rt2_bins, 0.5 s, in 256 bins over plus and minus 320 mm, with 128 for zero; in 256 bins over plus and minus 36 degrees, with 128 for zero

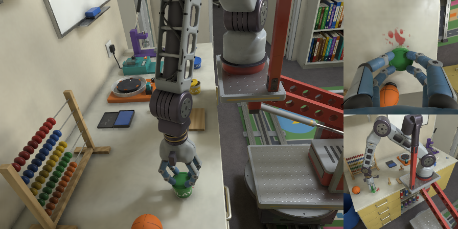R 499 462 70, 0 0 -100, -98 19 0, 25, tips 18 -21 146, 18 20 146, -18 20 146, -18 -21 146. Base. Camera 412 929 633, 15 -80 -58, -99 -10 -12

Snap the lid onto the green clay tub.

0 128 128 128 128 128 128 209 128 125 129 128 131 129 128 131 129 128 125 129 128 128 128
